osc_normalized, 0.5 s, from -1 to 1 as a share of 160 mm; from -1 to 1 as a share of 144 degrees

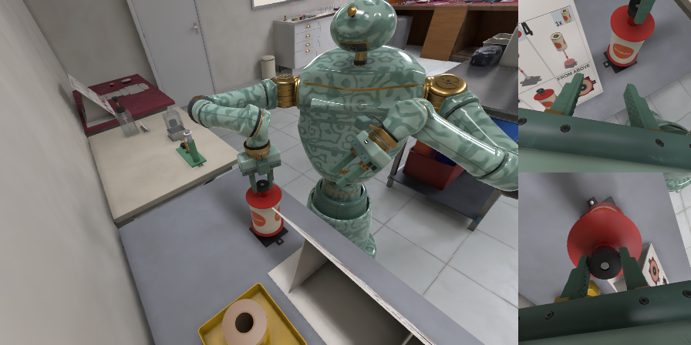R 449 -222 976, 0 0 -100, -61 79 1, 39. L 422 -11 1032, 31 -64 -70, -94 -32 -12, 56. Base. Camera 938 -3 1457, -71 -32 -63, -34 94 -10

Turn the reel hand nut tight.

[-0.001, 0.001, -0.001, 0.000, 0.000, -0.003, 0.05, 0.000, 0.000, 0.000, 0.000, 0.000, 0.000, -0.02, 0.000, 0.000, 0.000]
